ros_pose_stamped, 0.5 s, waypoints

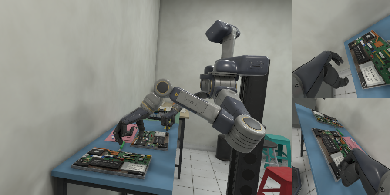R 328 -193 48, 4 18 -98, 76 63 14, 0, tips 21 44 80, 18 48 125, 6 43 74, -10 40 66, -22 39 59. L 434 426 153, 0 0 -100, -98 -20 0, 52, tips 15 -13 124, 24 -80 125, 7 -80 125, -10 -40 66, -22 -39 60. Base. Camera 259 1136 404, 17 -98 -11, -98 -18 7
right_pose: {position: {x: 0.3285, y: -0.1925, z: 0.0481}, orientation: {x: -0.422, y: -0.902, z: -0.090, w: 0.022}}
right_gripper: {position: 0.0000}
right_thumb: {thumb_x: 0.0209, thumb_y: 0.0443, thumb_z: 0.0804}
right_index: {index_x: 0.0175, index_y: 0.0480, index_z: 0.1246}
right_middle: {middle_x: 0.0062, middle_y: 0.0433, middle_z: 0.0743}
right_ring: {ring_x: -0.0100, ring_y: 0.0399, ring_z: 0.0659}
right_little: {little_x: -0.0220, little_y: 0.0390, little_z: 0.0595}
left_pose: {position: {x: 0.4335, y: 0.4264, z: 0.1527}, orientation: {x: 0.774, y: -0.633, z: -0.001, w: 0.000}}
left_gripper: {position: 0.0517}
left_thumb: {thumb_x: 0.0150, thumb_y: -0.0132, thumb_z: 0.1241}
left_index: {index_x: 0.0239, index_y: -0.0799, index_z: 0.1252}
left_middle: {middle_x: 0.0066, middle_y: -0.0799, middle_z: 0.1254}
left_ring: {ring_x: -0.0102, ring_y: -0.0400, ring_z: 0.0661}
left_little: {little_x: -0.0216, little_y: -0.0390, little_z: 0.0596}
base: {forward: 0.0000, left: 0.0000, turn_left: 0.000}

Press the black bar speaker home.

right_pose: {position: {x: 0.3258, y: -0.1923, z: 0.0195}, orientation: {x: -0.421, y: -0.902, z: -0.089, w: 0.025}}
right_thumb: {thumb_x: 0.0214, thumb_y: 0.0443, thumb_z: 0.0808}
right_index: {index_x: 0.0169, index_y: 0.0488, index_z: 0.1245}
right_middle: {middle_x: 0.0062, middle_y: 0.0433, middle_z: 0.0742}
right_ring: {ring_x: -0.0100, ring_y: 0.0399, ring_z: 0.0666}
right_little: {little_x: -0.0218, little_y: 0.0391, little_z: 0.0596}
left_pose: {position: {x: 0.4338, y: 0.4265, z: 0.1524}, orientation: {x: 0.774, y: -0.633, z: -0.001, w: 0.000}}
left_gripper: {position: 0.0520}
left_thumb: {thumb_x: 0.0150, thumb_y: -0.0126, thumb_z: 0.1242}
left_ring: {ring_x: -0.0103, ring_y: -0.0399, ring_z: 0.0661}
left_little: {little_x: -0.0214, little_y: -0.0395, little_z: 0.0597}
base: {forward: 0.0001, left: 0.0000, turn_left: 0.000}
